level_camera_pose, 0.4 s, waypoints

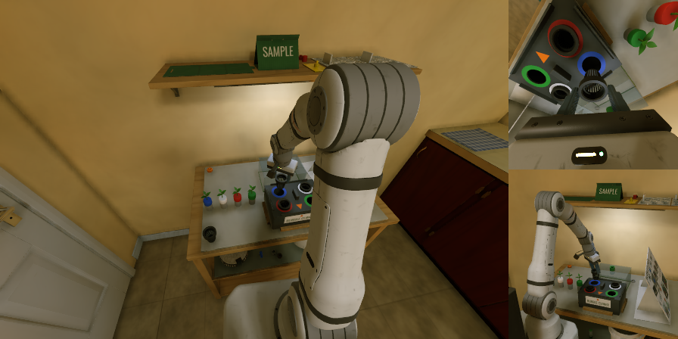R 121 545 545, 11 97 23, -89 -1 46, 54. Base. Camera 750, 0 68 74, 100 0 0
R530636386511597523411499546054 B500500500

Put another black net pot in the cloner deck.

R529639384511597523411500546052
